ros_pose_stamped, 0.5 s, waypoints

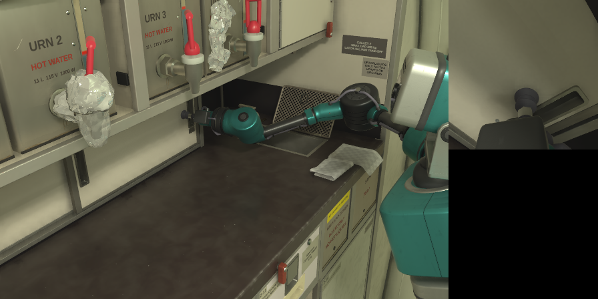R 721 -131 1122, 98 17 0, 8 -44 89, 0. Camera -54 733 1574, 54 -72 -43, -81 -58 -4
pose: {position: {x: 0.7206, y: -0.1311, z: 1.1224}, orientation: {x: 0.568, y: 0.423, z: 0.630, w: 0.318}}
gripper: {position: 0.0000}

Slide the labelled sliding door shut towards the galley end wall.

pose: {position: {x: 0.6998, y: -0.1330, z: 1.1235}, orientation: {x: 0.572, y: 0.418, z: 0.630, w: 0.318}}
gripper: {position: 0.0400}
